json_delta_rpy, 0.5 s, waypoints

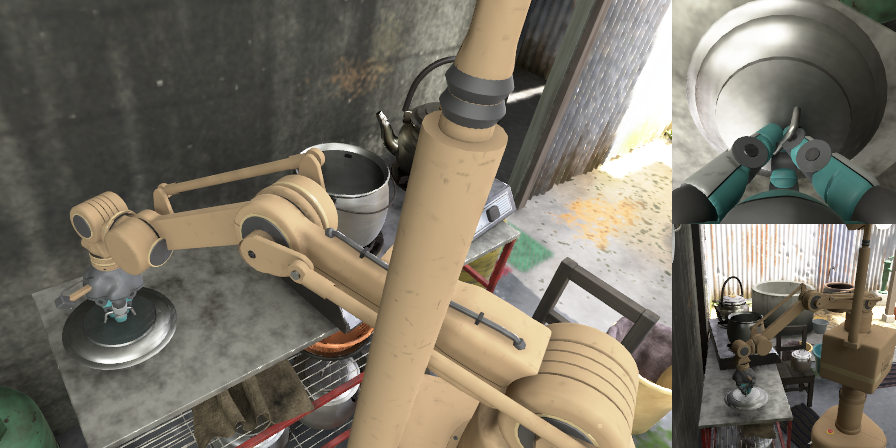R 301 683 82, -8 -2 -100, 79 61 -8, 0, tips 0 -11 120, 8 5 119, -7 4 118. Camera -303 240 875, 78 5 -63, 15 -98 10

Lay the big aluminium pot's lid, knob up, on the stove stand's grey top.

{"arm": {"position": {"x": 0.4, "y": -0.1, "z": -31.3}, "grip": 0.06, "thumb": {"thumb_x": 1.0, "thumb_y": 27.1, "thumb_z": -25.1}, "index": {"index_x": -17.0, "index_y": -14.0, "index_z": -19.0}, "middle": {"middle_x": 13.0, "middle_y": -11.0, "middle_z": -14.0}}}
